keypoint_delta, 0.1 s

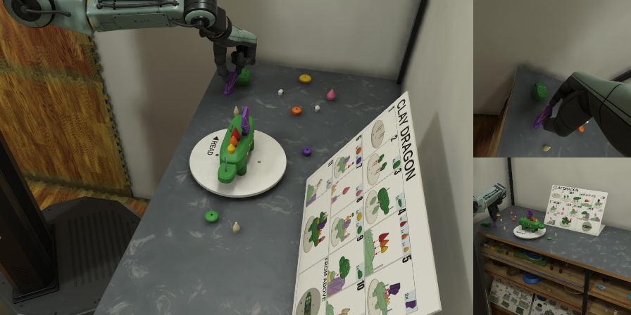R -14 629 982, 0 100 0, 65 0 76, 16, tips 20 31 148, 21 79 149, 8 52 83, -13 48 74. Base. Camera 715, 0 69 72, 100 1 0

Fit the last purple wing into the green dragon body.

R499467471508500513492500487t501511498i501489498m500500496r500501497 B500500500
